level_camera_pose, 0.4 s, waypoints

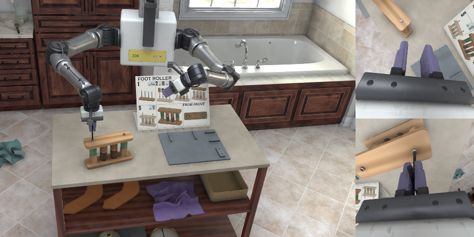R -303 1062 1519, -1 100 1, -96 -1 -28, 5. L 30 900 1610, -71 68 18, 41 19 89, 26. Base. Camera 1281, 5 54 84, 100 -9 0
R424765630499600501404499472005 L507725653429568518541519589026 B500500500

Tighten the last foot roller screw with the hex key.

R424765630499600501423499564000
